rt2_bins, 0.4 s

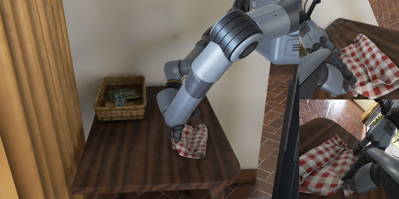R 416 -41 62, 2 1 -100, 13 99 1, 0, tips 16 38 125, 24 49 124, 6 50 126, -13 47 121. L 428 81 59, 0 0 -100, 19 98 0, 0, tips 15 -40 124, 23 -47 124, 6 -51 125, -13 -47 121. Base. Camera 538 1063 648, -1 -92 -40, -100 3 -4

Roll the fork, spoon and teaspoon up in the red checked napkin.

0 118 129 142 126 125 125 255 128 128 128 128 128 128 128 128 128 128 128 128 119 130 139 129 125 127 255 128 128 128 128 128 128 128 128 128 128 128 128 128 128 128
